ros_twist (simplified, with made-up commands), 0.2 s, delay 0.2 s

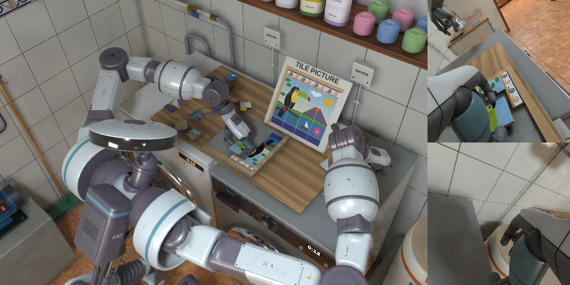R 703 -503 149, 1 -1 -100, 76 -65 1, 37, tips 23 18 142, 23 97 143, 9 54 93. L 597 -6 41, 0 0 -100, -5 100 0, 31, tips 23 -23 136, 24 -92 137, 8 -56 78. Base. Camera -248 -791 1314, 46 51 -73, 68 -73 -8

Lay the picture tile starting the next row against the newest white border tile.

right_twist: {linear: {x: 0.000, y: 0.000, z: 0.000}, angular: {x: 0.00, y: 0.00, z: 0.00}}
right_gripper: {position: 0.037}
right_thumb: {thumb_x: 0.000, thumb_y: 0.000, thumb_z: 0.000}
right_index: {index_x: 0.000, index_y: 0.000, index_z: 0.000}
right_middle: {middle_x: 0.000, middle_y: 0.000, middle_z: 0.000}
left_twist: {linear: {x: -0.019, y: -0.003, z: -0.019}, angular: {x: 0.00, y: 0.00, z: 0.00}}
left_gripper: {position: 0.016}
left_thumb: {thumb_x: 0.000, thumb_y: 0.000, thumb_z: 0.000}
left_index: {index_x: 0.000, index_y: 0.000, index_z: 0.000}
left_middle: {middle_x: 0.000, middle_y: 0.000, middle_z: 0.000}
cmd_vel: {linear: {x: 0.000, y: 0.000}, angular: {z: 0.00}}
